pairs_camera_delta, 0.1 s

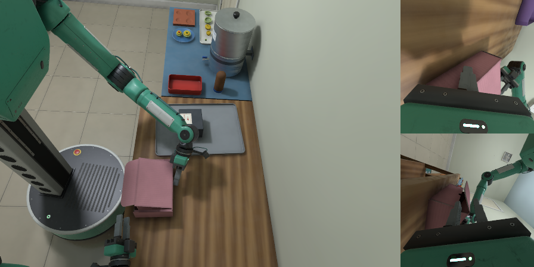R -275 307 904, -10 -81 57, -40 -49 -77, 28. L -99 200 1045, -25 95 17, -10 15 -98, 0. Base. Camera 1043, 9 -54 -84

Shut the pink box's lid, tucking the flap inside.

R: position x=-1 y=+2 z=+3 rotation rx=+1.3 ry=-0.4 rz=+1.2 grip=-3 | L: position x=+0 y=+0 z=+0 | base forward=+0 left=+0 turn_left=+0.0
